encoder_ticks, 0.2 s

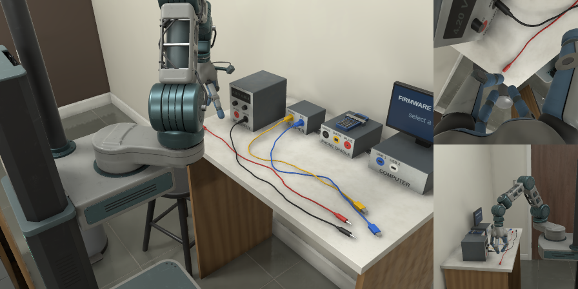R joints 49 -96 24 105 -5 47 -125, 427 185 104, 0 9 -100, -100 7 1, 18, tips 0 -18 157, 124 0 137, 0 18 158, -35 0 157. Torso joints 581. Base. Camera -217 -859 701, 47 71 -53, 81 -58 -5
2608,953,2326,3238,1990,2584,628,18,0,-18,157,124,0,137,0,18,158,-35,0,157,581,0,0,2048

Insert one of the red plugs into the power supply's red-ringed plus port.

2614,952,2350,3253,1991,2542,602,18,0,-18,157,126,0,136,0,18,158,-35,0,157,581,0,0,2048
